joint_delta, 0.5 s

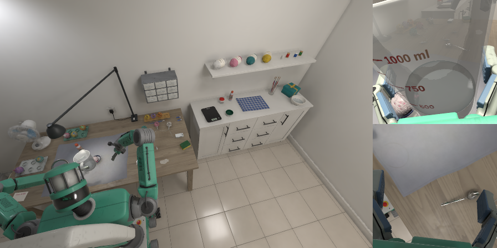R joints 128 9 37 102 -45 -22 4, 528 -36 154, 20 37 -91, 77 -63 -9, 116. L joints 108 51 29 106 65 -44 23, 520 219 141, 41 -91 -10, -90 -42 13, 109. Torso joints 315. Base. Camera -252 -450 1316, 63 -13 -76, -22 -97 -1

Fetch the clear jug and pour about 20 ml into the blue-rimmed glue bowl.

R500500500501500501500500 L471432479463520490674481 B500500500
